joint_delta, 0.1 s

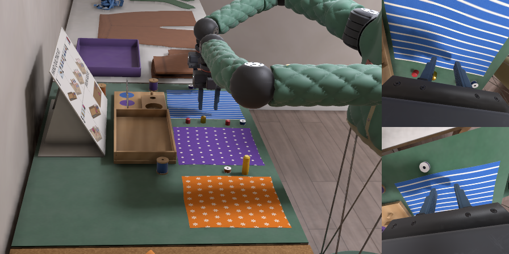R joints 100 83 -108 126 85 -82 -41, 569 -476 36, 1 0 -100, -99 12 -1, 40. L joints 91 1 -97 98 -91 82 0, 593 -288 36, 0 0 -100, -99 12 0, 41. Torso joints 561. Camera 1134 1622 891, -22 -88 -43, -97 22 6

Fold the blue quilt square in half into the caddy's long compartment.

R486498496497488515501500 L492499492499490493501500
